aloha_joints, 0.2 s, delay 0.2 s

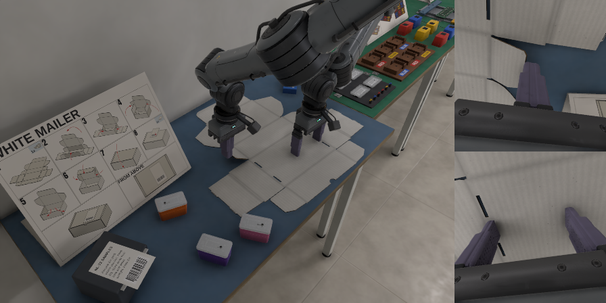R joints -13 9 -55 87 16 -71 86, 178 -9 815, 0 0 -100, 71 71 0, 94. L joints 51 14 -97 63 -57 -27 89, 419 82 851, 0 2 -100, 71 71 1, 0. Torso joints 658. Base. Camera 372 843 1563, 4 -73 -68, -100 -6 0
[0.882, 0.236, -1.687, 1.092, -0.997, -0.469, 1.550, 0.00, -0.223, 0.164, -0.961, 1.514, 0.273, -1.243, 1.496, 1.00, 0.658, 0.000, 0.000, 0.000]

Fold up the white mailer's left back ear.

[0.884, 0.244, -1.662, 1.240, -1.083, -0.532, 1.676, 0.00, -0.220, 0.152, -0.950, 1.477, 0.263, -1.216, 1.495, 1.00, 0.656, 0.000, 0.000, 0.000]
